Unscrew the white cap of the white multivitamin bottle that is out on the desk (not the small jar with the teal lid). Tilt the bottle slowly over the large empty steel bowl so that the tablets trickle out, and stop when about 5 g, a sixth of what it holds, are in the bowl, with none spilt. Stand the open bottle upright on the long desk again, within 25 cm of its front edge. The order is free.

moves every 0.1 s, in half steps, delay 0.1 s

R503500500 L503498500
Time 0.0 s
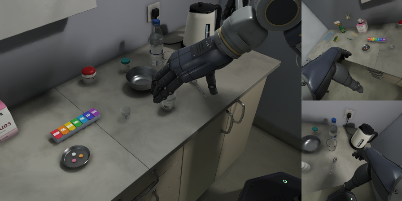C540 R566602476481596479480517596096t515488623i521606624m504606625r487607622l472604602e611603416 L514588363497599516600503500096t515512623i521394624m504394625r487393622l472396602e597590337

R503502500 L503502500
R503512500e500514500 L503512500e500514500
R503526500e497528500 L503526500e498528499
R503540500e501540498 L503538500e500538500
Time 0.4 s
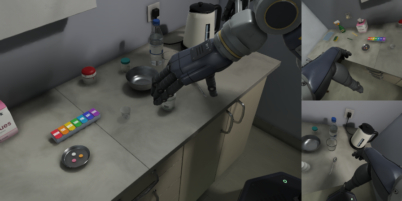C540 R566604476481596479480517596096t515488623i521606624m504606625r487607622l472604602e611604416 L514591363497599516600503500096t515512623i521394624m504394625r487393622l472396602e598591337

R501548498e513542498 L500548500e503544500
R503552500e517544499 L502550501e504546501
R503546500e507542501 L503544500e502542501
R503540500e499542502 L503538500e500540500
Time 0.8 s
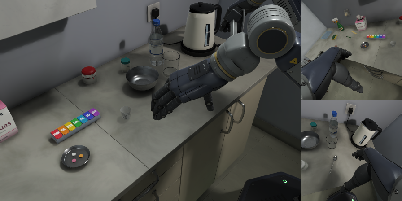C540 R566615476481596479480517596096t515488623i521606624m504606625r487607622l472604602e613613416 L514601363497599516600503500096t515512623i521394624m504394625r487393622l472396602e598600337

R503538500e497540500 L503538500e498540499
R503538500e497540500 L503538500e498540499
R503538500e497540500 L503538500e500540500
R503540500e500540500 L503540500e500540500
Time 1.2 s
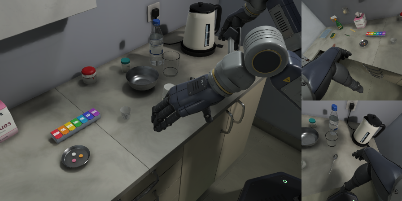C540 R566623476481596479480517596096t515488623i521606624m504606625r487607622l472604602e613622416 L514610363497599516600503500096t515512623i521394624m504394625r487393622l472396602e598609337

R503540500e500540500 L503540500e500540500
R502540501e500540500 L503538500e500540500
R502538501e500540500 L503538500e500538500
R503534500e494538500 L503534500e497536500
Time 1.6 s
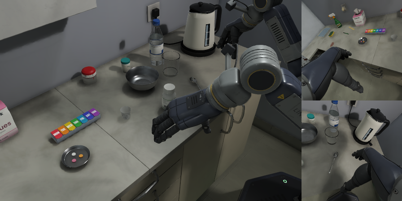C540 R566632476481596479480517596096t515488623i521606624m504606625r487607622l472604602e613631416 L514619363497599516600503500096t515512623i521394624m504394625r487393622l472396602e598618337

R503524500e479536500 L503524500e492532501
R503512500e482522500 L500510500e493518499
L500500500
hold
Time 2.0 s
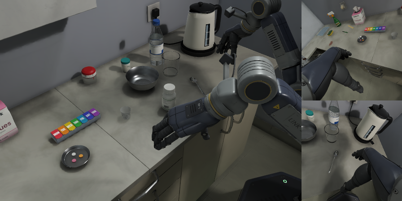C540 R566637476481596479480517597096t515488623i521606624m504606625r487607622l472604602e610638416 L514623363497599516600503500096t515512623i521394624m504394625r487393622l472396602e597625337

hold
hold
R491504498t500502501i500498501m500498500r500498500l500498501 L503498505500504503500t500498501i500502501m500502500r500503500l500502501
R480510496t500510501i500490501m500489500r500489500l500492504 L505496512499512504500t500490501i500510501m500511500r500511500l500508504
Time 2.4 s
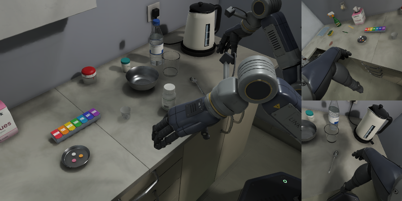C540 R566637476481596479480517597096t515488623i521606624m504606625r487607622l472604602e611638416 L514623363497599516600503500096t515512623i521394624m504394625r487393622l472396602e597625337

R466516494499498504500t500511501i500489501m500488500r500488500l500492504 L507492519499522507500t500489501i500511501m500512500r500512500l500508504
R456522493495494509500t500512500i500488500m500488500r500489500 L507488525499530510500t500487500i500512500m500512500r500512500
R454526492490486521500t500506501i500498500m500499500r500495500l501496502 L509486532498540514500t500488500i500511500m500512500r500512500l501505503
R460524494484480534500t501521500i500490501m500495500r500496500l501496502 L509486535497548519500t500498500i500501500m500501500r500506500l501507503
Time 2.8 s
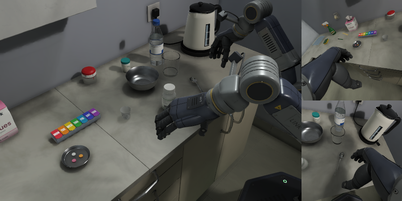C540 R557641475477594475476519595077t515501624i521592625m504593625r488594622l472596606e611638415 L515621368494598516598509481076t515498624i521408625m504407625r488407622l472404606e598625337

R466520497480476541500t500506500i500497500m500498500r500498500 L511486533496552520500t500487500i500507500m500505500r500507500l501510503
R470518498479474543500t500515499i500491500m500494500l500498501 L512486532494552519500t500495500i500503500m500504500r500503500l500502501
R470516498479474543500t499490499i500503499m500499500 L509486532494552519500m500505500r500503500l500503500
R470516501480476541500 L508488531494552519500t500496500i500503500
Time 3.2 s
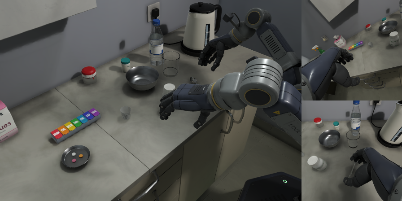C540 R549645473458579456453522585058t515514625i521585626m504589625r488591622l473592608e614637413 L516618375486598516581521445059t515488624i521415626m504414625r488415622l473411609e598625336

R470516501480476541500t500489500 L508488528491552519500t501481497i500510499m500504499l500503500
R469516499479474543500 L509488529491552519500t500496500i500502500m500502500
R467514498479474543500 L509488529489552519500t500506500i500498500
R464514498479476543500 L508488528489552519500
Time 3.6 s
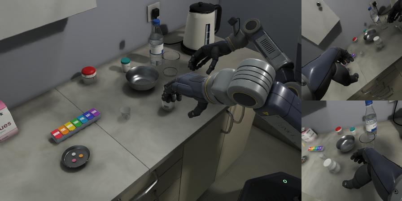C540 R541648472447556436431516571072t515503624i521590625m504590625r488591622l472592608e611638416 L517616382479596517550526417046t516479624i521420625m504417625r488416622l473414609e596623335

R459514496479476543500 L509488526489552519500i500498500
R453518493480476541500 L510490528486550519500
R439528484487484531500e529520555 L509490529486550519500
R430538474491492516500e526514541 L508490531486550519500
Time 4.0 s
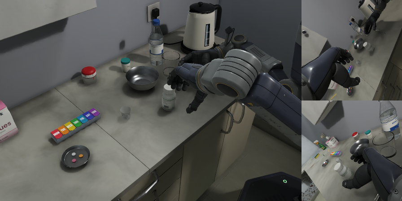C540 R531651471447529420417502555072t515503624i521590625m504590625r488591622l472592608e613643427 L518613388471594517511521403057t515489624i521417625m504417625r488416622l473414609e591617335

R441544464e507504517 L506492529483550520500
R458546463 L506492529483550520500
R475534468502500501500 L505494531481548518500
R487520478 L502500534480548520500
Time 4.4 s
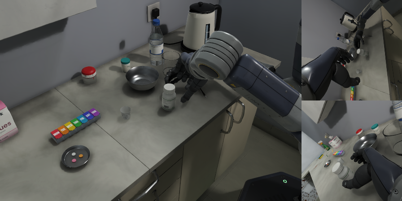C540 R519661464448524418415500553072t515503624i521590625m504590625r488591622l472592608e616644432 L519612395464592518471507405058t515489624i521417625m504417625r488416622l473414609e585609337

R497508492 L500506534480548520500
L497514531480546520500
L493520523481540518500
R503498497 L489524512485532514500
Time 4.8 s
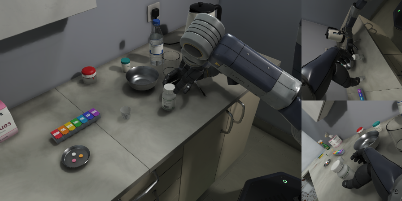C540 R518663462448524418415500553072t515503624i521590625m504590625r488591622l472592608e615644431 L518614402457589518440487421058t515489624i521417625m504417625r488416622l473414609e580600343

L490522505491520508500
L493518502495508503500
L497508500497502503500
hold
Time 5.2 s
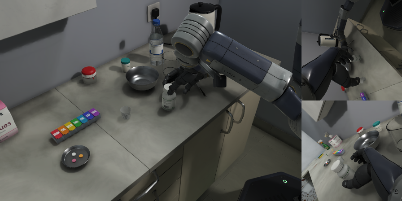C540 R518663462448524418415500553072t515503624i521590625m504590625r488591622l472592608e615644430 L515619404455588517432479430058t515489624i521417625m504417625r488416622l473414609e579597346

hold
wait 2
R504496498 L504498498
L505498497
L505498497
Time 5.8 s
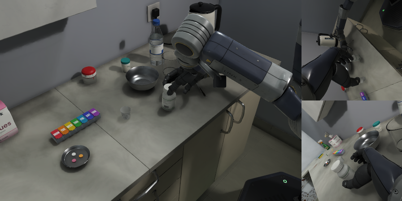C540 R518663462448524418415500553072t515503624i521590625m504590625r488591622l472592608e615644430 L515619404455587517432478430058t515489624i521417625m504417625r488416622l473414609e579597346

hold
hold
R500502494
R496506486
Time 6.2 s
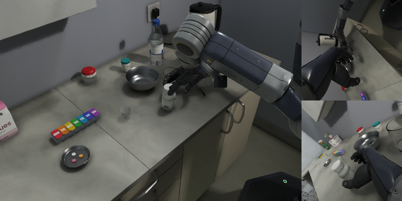C540 R518662462448524418415500553072t515503624i521590625m504590625r488591622l472592608e615644430 L516619403455587517432478430058t515489624i521417625m504417625r488416622l473414609e579597346

R490512475
R485516466
R480514462
R481508464
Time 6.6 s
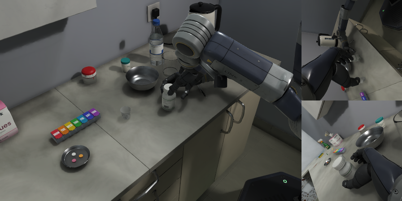C540 R515666456448524418415500553072t515503624i521590625m504590625r488591622l472592608e614643427 L516619403455587517432478430058t515489624i521417625m504417625r488416622l473414609e579597346

R485502471
R491500479
R496498486
R498498490
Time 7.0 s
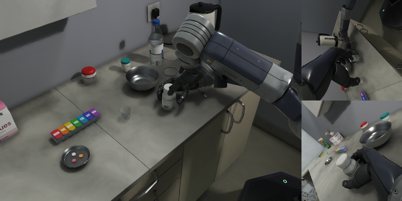C540 R512667451448524418415500553072t515503624i521590625m504590625r488591622l472592608e612642424 L516619403455587517432478430058t515489624i521417625m504417625r488416622l473414609e579597346

hold
R501498498
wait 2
Rt500505500i500494500m500495500r500495500l500495501
hold
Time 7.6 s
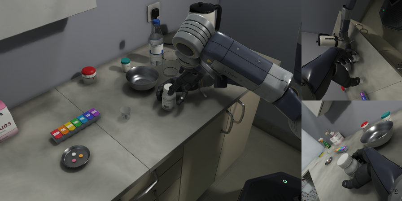C540 R511666450448524418415500553072t515503624i521590625m504590625r488591622l472592608e612641423 L516619403455587517432478430058t515489624i521417625m504417625r488416622l473414609e579597346

Ri500494500m500495500r500495500l500495501
Rt500504500i500494500m500495500r500495500l500495500
Rt500504500i500495500m500495500r500495500l500495500
Rt500504500i500495500m500495500r500495500l500496500
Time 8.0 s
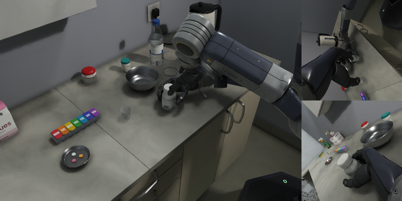C540 R511666450448524418415500553060t515508624i521583625m504584625r488585622l472586609e612642423 L516619403455587517432478430058t515489624i521417625m504417625r488416622l473414609e579597346

Rt500504500i500495500m500495500r500495500l500496500
Rt500504500i500495500m500495500r500495500l500495500
Rt500504500i500495500m500495500r500495500
Rt500504500i500495500m500495500r500495500l500496500
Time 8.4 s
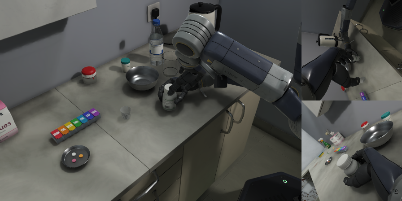C540 R511666450448524418415500553049t515513624i521576625m504578625r488579622l472579609e612642423 L516619403455587517432478430058t515489624i521417625m504417625r488416622l473414609e579597346

Rt500504500i500496500m500495500r500495500l500495500
Rt500499500i500496500m500495500r500500499
Ri500495500m500499500r500501500l500495500
Rt500509499i500497499m500498499r500499500l500495500
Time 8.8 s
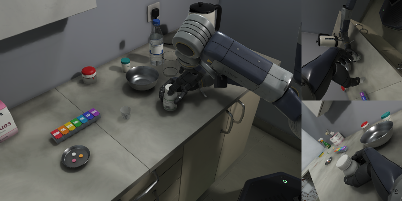C540 R511666450448524418415500553043t515514625i521571625m504573626r488575622l472574609e612642423 L516619403455587517432478430058t515489624i521417625m504417625r488416622l473414609e579597346

Rt502528495i500491498m500495498r500497500
Rt503542488i499484495m500490497r500495499l500498500
Rt503543485i499480494m500488496r500494499l501497500
Rt502541485i499476493m500485496
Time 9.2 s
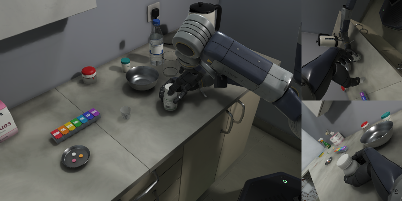C540 R511666450448524418415500553038t517518624i521571625m504572625r487575622l472571609e612642423 L516619403455587517432478430058t515489624i521417625m504417625r488416622l473414609e579597346

Ri500475492m501485495r501493499l502496499
Rt500538486m501484495
hold
Rt498539486
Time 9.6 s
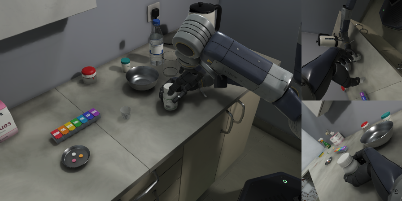C540 R511666450448524418415500553037t519520624i521571625m504571625r488573622l472570609e612642423 L516619403455587517432478430058t515489624i521417625m504417625r488416622l473414609e579597346

hold
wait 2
Rt497540485i499476492m501486495
R503494500
R503486500
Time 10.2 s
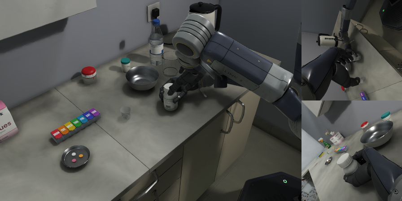C540 R512666450448524418415500553037t518519624i521570625m504571625r488573622l472570609e612642423 L516619403455587517432478430058t515489624i521417625m504417625r488416622l473414609e579597346

R501472496
R501456490
R500448479503492505500
R496446459509484511500t501531488i499484495m500489497r500493498l503495500
